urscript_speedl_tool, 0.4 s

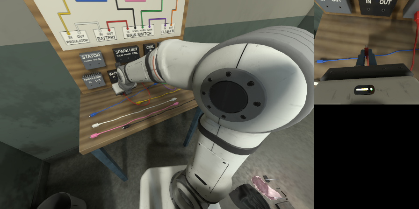R -200 378 485, -39 78 48, 77 0 63, 11. Base. Camera 1255, 0 70 71, 100 0 0

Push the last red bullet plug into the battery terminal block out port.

speedl(in_tool([0.133, 0.091, 0.056, -0.27, 0.04, 0.33]), a=5)
rq_move(255)
set_base([0.000, 0.000, 0.000])
